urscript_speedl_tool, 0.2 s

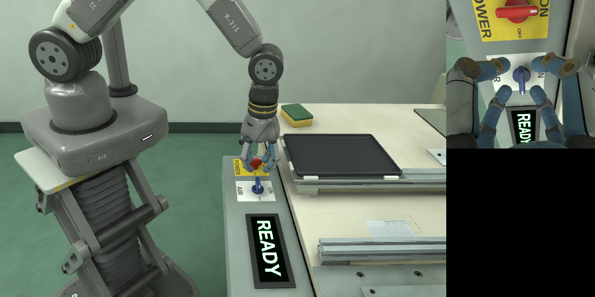R 89 424 582, 1 100 -1, 69 -2 -72, 35, tips 0 -24 123, 24 0 123, 0 24 123, -24 0 123. Camera 1354, 1 55 83, 100 -2 0

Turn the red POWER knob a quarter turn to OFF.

speedl(in_tool([0.103, -0.112, -0.002, -0.01, 0.00, -0.15]), a=5)
rq_move(186)
set_thumb([0.000, 0.000, 0.000])
set_index([0.000, 0.000, 0.000])
set_middle([0.000, 0.000, 0.000])
set_ring([0.000, 0.000, 0.000])
